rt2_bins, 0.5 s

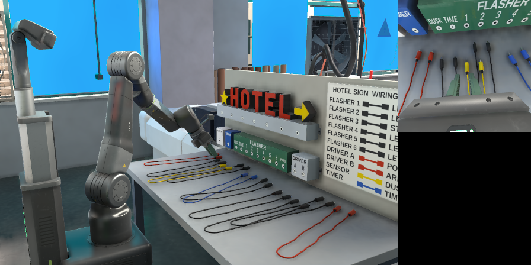R 569 167 931, 58 0 -81, 0 -100 0, 21. Base. Camera -210 -1261 1383, 44 87 -21, 89 -45 -2

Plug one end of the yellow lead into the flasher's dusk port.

0 141 122 112 128 129 127 206 128 128 128
